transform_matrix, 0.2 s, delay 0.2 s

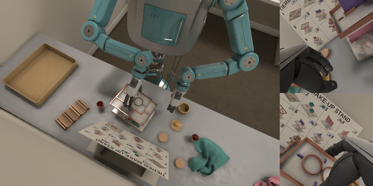R 448 -23 210, 3 7 -100, 96 -29 1, 96, tips 15 -9 124, 24 103 125, 6 102 125. L 372 180 95, 0 0 -100, -100 0 0, 21, tips 15 -29 125, 24 -65 125, 7 -64 125. Base. Camera 798 73 1009, -43 -9 -90, -31 95 6
right matrix: 0.287 0.958 0.032 0.448 0.955 -0.288 0.071 -0.023 0.077 0.010 -0.997 0.210; gripper: 0.096; thumb: 0.015 -0.009 0.124; index: 0.024 0.103 0.125; middle: 0.006 0.102 0.125
left matrix: -0.001 -1.000 -0.001 0.372 -1.000 0.001 -0.001 0.180 0.001 0.001 -1.000 0.095; gripper: 0.021; thumb: 0.015 -0.029 0.125; index: 0.024 -0.065 0.125; middle: 0.007 -0.064 0.125
base: 0.000 0.000 0.000

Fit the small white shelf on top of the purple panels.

right matrix: 0.287 0.958 0.029 0.447 0.955 -0.288 0.071 -0.023 0.076 0.007 -0.997 0.204; gripper: 0.082; thumb: 0.015 0.010 0.127; index: 0.023 0.097 0.127; middle: 0.006 0.094 0.126
left thumb: 0.015 -0.029 0.124; middle: 0.006 -0.065 0.125
